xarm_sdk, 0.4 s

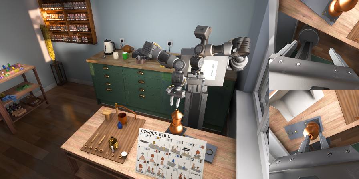R 498 -190 340, 13 -6 -99, -40 -92 0, 32. L 311 -61 385, 0 0 -100, 0 -100 0, 110. Base. Camera 1532 -152 1079, -82 -25 -51, -25 96 -7
right.set_servo_cartesian([497.6, -189.7, 339.9, 179.9, -8.1, -23.4])
right.set_gripper_position(251)
left.set_servo_cartesian([310.7, -60.8, 385.4, 179.9, 0.0, 0.0])
left.set_gripper_position(850)
base.move(0.0, 0.0, 0.0)

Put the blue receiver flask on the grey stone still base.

right.set_servo_cartesian([488.9, -278.7, 321.5, 179.8, -7.9, -23.4])
right.set_gripper_position(395)
left.set_servo_cartesian([310.7, -62.0, 385.3, 180.0, 0.0, 0.0])
